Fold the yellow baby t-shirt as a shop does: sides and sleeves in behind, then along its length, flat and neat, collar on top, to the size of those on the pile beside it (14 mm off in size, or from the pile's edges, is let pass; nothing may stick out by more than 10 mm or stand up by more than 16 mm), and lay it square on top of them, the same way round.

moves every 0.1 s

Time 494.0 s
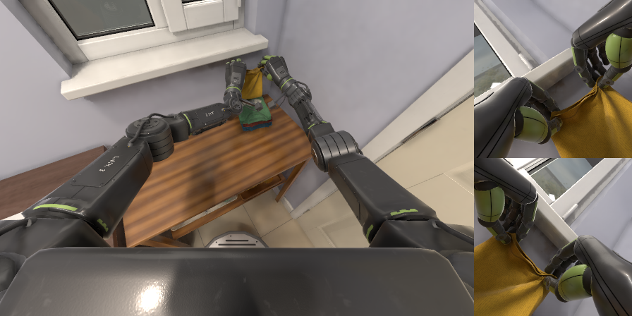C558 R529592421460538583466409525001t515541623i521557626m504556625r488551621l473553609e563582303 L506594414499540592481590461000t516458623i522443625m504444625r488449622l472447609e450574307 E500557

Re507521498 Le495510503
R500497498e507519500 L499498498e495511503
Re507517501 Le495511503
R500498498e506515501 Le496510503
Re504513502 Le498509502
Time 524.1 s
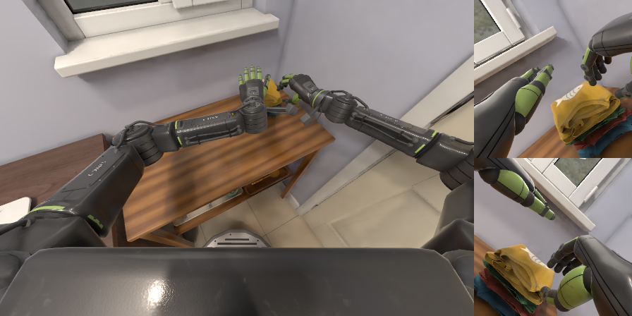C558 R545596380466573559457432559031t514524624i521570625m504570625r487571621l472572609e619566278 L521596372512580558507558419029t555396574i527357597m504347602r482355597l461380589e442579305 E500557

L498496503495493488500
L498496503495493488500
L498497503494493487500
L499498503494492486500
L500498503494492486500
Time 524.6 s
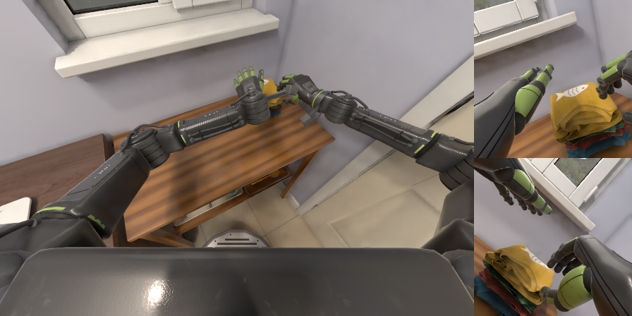C558 R545596380466573559457432559031t514524624i521570625m504570625r487571621l472572609e619567278 L522595374525582551532543416029t555396574i527357597m504347602r482355597l460380589e445581305 E500557

L500498504494492486500
L499499504494491486500
L500500504494491486500e509503499
L500500505494492485500e508502499
L500500505494492485500e508503498
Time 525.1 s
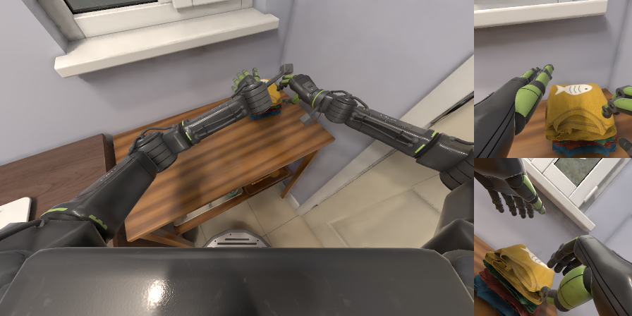C558 R545596380466573559457432559031t514524624i521570625m504570625r487571621l472572609e618566278 L523595377539579547554521419029t555396574i527357597m504347602r482355597l460380589e449584303 E500557

L500501505494491486500
L500502505493491486500
L500502505493492485500
L499502505494492485500e504500500
L499503506494491486500e501494503
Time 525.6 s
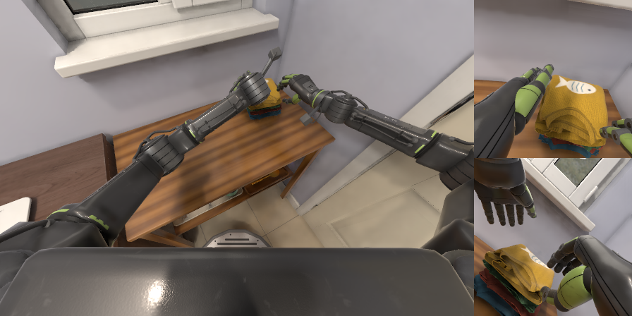C558 R545596380466573559457432559031t514524624i521570625m504570625r487571621l472572609e618566278 L524597380553572544569493428029t555396574i527357597m504347602r482355597l460380589e453585302 E500557

L499502506494491486500e500491505
L500503506494492486500e500493503
L499503506495492487500e501497501
L498503506495492487500e501497501
L498504506495493487500e499496502
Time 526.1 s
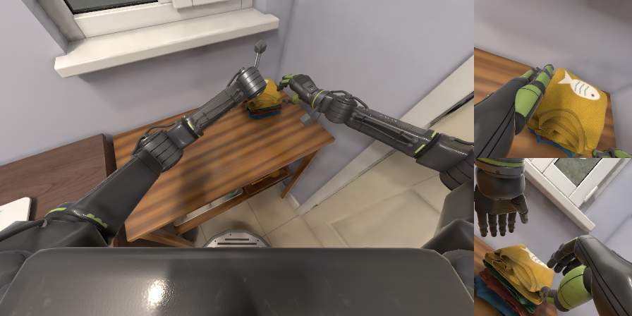C558 R545596379466573559457432559031t514524624i521570625m504570625r487571621l472572609e618567278 L524599384563562546574467441029t555396574i527356597m504347602r482355597l460380589e453583304 E500557

L497504506495493488500e500498501
L497504505495493489500e500498501
L498503504495494489500e498496502
L497503505495494489500e499497501
L497504505496494491500
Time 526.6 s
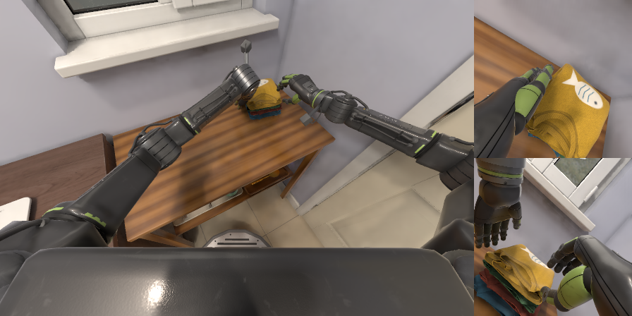C558 R545596379466573559457432559031t514524624i521570625m504570625r487571621l472572609e619566278 L523602388570553549572447455029t555396574i527356597m504347602r482355597l460380589e452581304 E500557

L498502502498497495500
L499500499499499498500
hold
hold
L499497500501500499500
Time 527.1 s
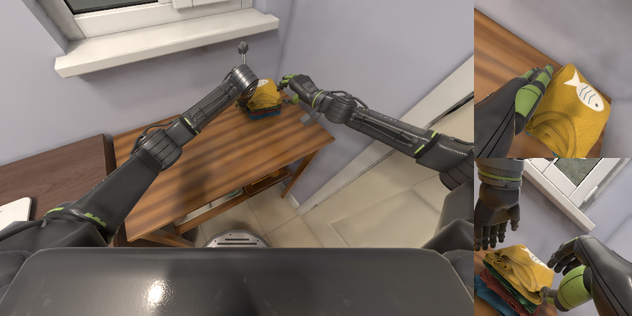C558 R545596379466573559457432559031t514524624i521570625m504570625r487571621l472572609e619567278 L523602388571551549571444457029t555396574i527356597m504347602r482355597l460380589e453582304 E500557

L500496500501500498500
L501496500501500497500
L501496500501500497500
L501496500501500497500
L501497500501499496500
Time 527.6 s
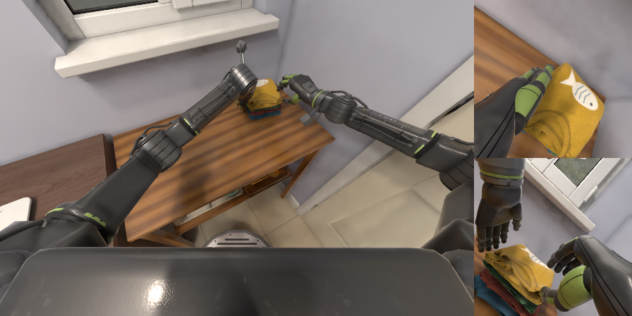C558 R545596379466573559457432559031t514524624i521570625m504570625r487571621l472572609e618567278 L524600389573546550568441456029t555396574i527356597m504347602r482355597l460380589e452582304 E500557

L501498501502499496500
L502498501502500497500
L502498500501500498500
L502498500
L502498500e502496502
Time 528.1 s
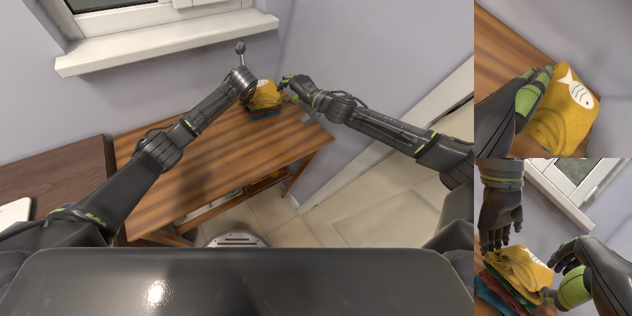C558 R545596379466573559457432559031t514524624i521570625m504570625r487571621l472572609e619566278 L526600390575542551565439456029t555396574i527356597m504347602r482355597l460380589e453583303 E500557

L503498500e501493504
L502499500e501493504
L502499500e501493503
L502498499e501493503
L502498499e501494503
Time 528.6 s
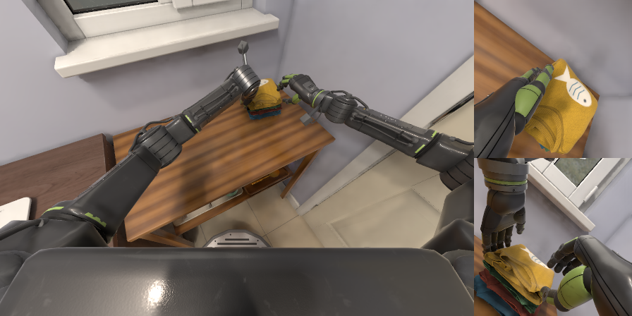C558 R545596379466573559457432559031t514524624i521570625m504570625r487571621l472572609e619566278 L528600390575543551565439456029t555396574i527356597m504347602r482355597l460380588e453580305 E500557

L503498499e502494503
L502498500e502494502
L501499499l500497496e502496501
Le501498501
Ll500497495
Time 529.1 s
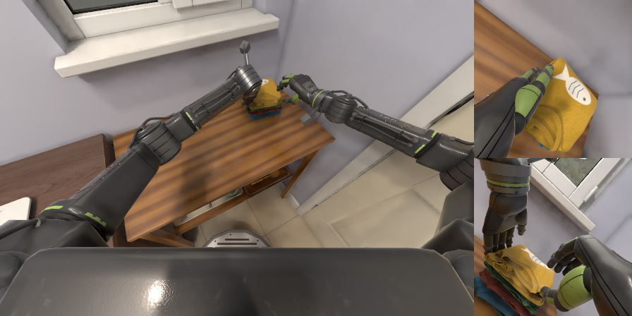C558 R545596379466573559457432559031t514524624i521570625m504570625r487571621l472572609e619566278 L529600390575543551565439456029t555396574i527356597m504347602r482355597l461379588e453577306 E500557

Ll500501500
Ll499498497
L500498499
hold
L501498500
L501499500l500501501e502494502
